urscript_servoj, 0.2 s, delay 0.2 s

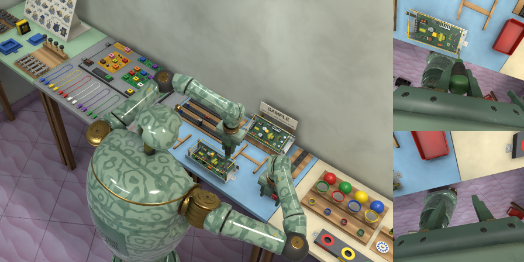R joints 77 77 -60 128 -132 122 -173, 385 -341 170, 1 1 -100, 0 -100 0, 58. L joints 124 -5 -103 81 145 -95 116, 436 -93 228, 0 0 -100, 11 -99 0, 29. Torso joints 278. Base. Camera -539 -695 1602, 52 41 -75, 64 -77 2
servoj([1.3384, 1.3371, -1.0417, 2.2284, -2.3037, 2.1370, -3.0143]) # right
rq_move(121) # right
servoj([2.1665, -0.0887, -1.8056, 1.4217, 2.5322, -1.6537, 2.0226]) # left
rq_move(188) # left
set_torso([0.278])
set_base([0.000, 0.000, 0.0000])

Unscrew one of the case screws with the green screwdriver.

servoj([1.3373, 1.3378, -1.0411, 2.2289, -2.3028, 2.1350, -3.0134]) # right
servoj([1.9931, -0.0579, -1.6056, 1.4192, 2.4348, -1.8918, 1.2335]) # left
rq_move(211) # left
